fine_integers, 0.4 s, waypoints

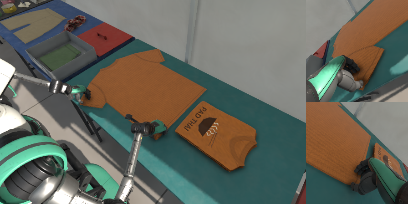R 508 -231 15, 0 -1 -100, 100 1 0, 32, tips 15 23 124, 21 70 125, 4 70 125, -12 70 122, -28 71 109. L 388 266 16, 0 1 -100, -100 -2 0, 31, tips 15 -24 125, 21 -69 126, 4 -70 126, -12 -70 122, -27 -72 109. Base. Camera 154 -598 902, 44 46 -77, 68 -73 -5
50799,-23068,1545,22027,22244,-97,3198,1489,2332,12429,2100,7048,12510,415,7012,12486,-1237,7008,12175,-2773,7109,10898,38812,26628,1647,-22362,22004,65,3083,1460,-2373,12508,2067,-6935,12596,411,-6978,12560,-1235,-7000,12168,-2733,-7193,10909,0,0,0

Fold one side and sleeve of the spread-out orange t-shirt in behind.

51300,-23067,1096,22083,22281,-200,2043,1496,2958,12435,2098,6521,12502,414,6360,12475,-1236,6181,12176,-2783,6271,10901,39373,26676,1331,-22396,22016,145,1199,1460,-3352,12416,2072,-5805,12515,413,-6127,12552,-1235,-6174,12169,-2741,-6366,10911,-7,-5,-1
